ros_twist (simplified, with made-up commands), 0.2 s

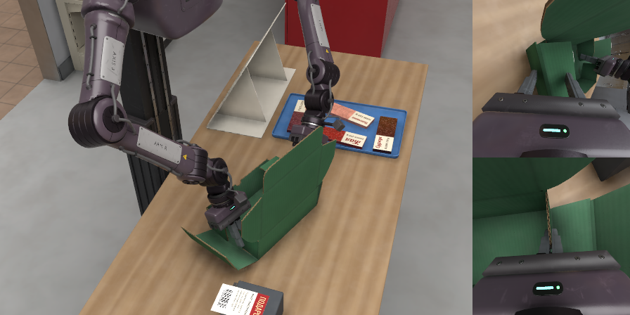R 370 -250 31, 42 -10 -90, -22 -98 0, 2. L 411 6 83, 10 -75 -66, -42 -63 65, 57. Base. Camera 909 -1051 1168, -42 62 -66, 85 52 -5

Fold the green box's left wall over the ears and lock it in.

right_twist: {linear: {x: 0.000, y: 0.000, z: 0.000}, angular: {x: 0.00, y: 0.00, z: 0.00}}
right_gripper: {position: 0.000}
left_twist: {linear: {x: -0.010, y: -0.060, z: 0.011}, angular: {x: 0.27, y: -0.06, z: 0.14}}
left_gripper: {position: 0.053}
cmd_vel: {linear: {x: 0.000, y: 0.000}, angular: {z: 0.00}}
